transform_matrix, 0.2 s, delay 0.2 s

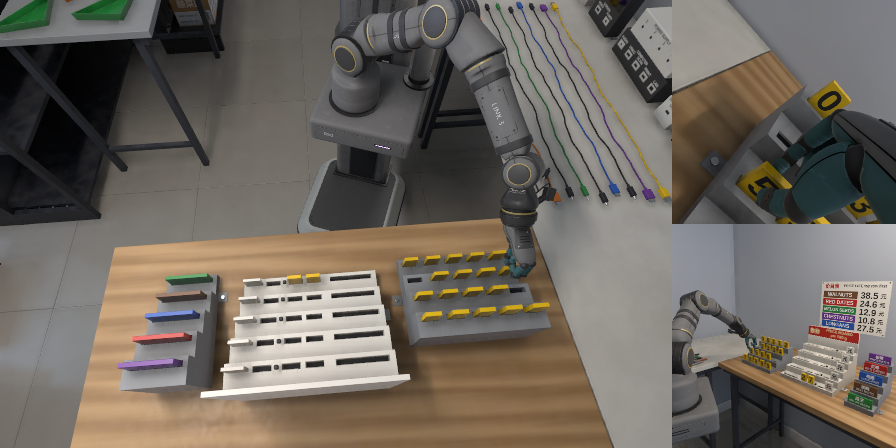R 463 455 903, 11 4 -99, 93 36 11, 8, tips 13 25 104, 13 54 105, 5 36 62. Base. Camera 822 185 1625, -43 -14 -89, -29 96 -1
matrix: -0.365 0.925 0.105 0.463 0.931 0.362 0.044 0.455 0.002 0.114 -0.994 0.903; gripper: 0.008; thumb: 0.013 0.025 0.104; index: 0.013 0.054 0.105; middle: 0.005 0.036 0.062
base: 0.000 0.000 0.000

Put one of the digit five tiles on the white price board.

matrix: -0.365 0.925 0.105 0.463 0.931 0.362 0.044 0.455 0.002 0.114 -0.993 0.903; gripper: 0.000; thumb: 0.013 0.032 0.104; index: 0.014 0.046 0.105; middle: 0.005 0.037 0.062
